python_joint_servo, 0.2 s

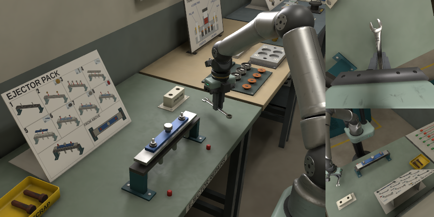R joints 50 42 16 87 -13 53 -1, 486 -372 61, -1 0 -100, -49 -87 0, 12. Torso joints 517. Camera 11 841 795, 44 -74 -50, -86 -52 1
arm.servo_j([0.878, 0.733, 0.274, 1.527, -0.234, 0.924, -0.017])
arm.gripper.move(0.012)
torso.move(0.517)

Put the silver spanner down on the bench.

arm.servo_j([0.889, 0.828, 0.264, 1.413, -0.250, 0.934, -0.072])
arm.gripper.move(0.000)
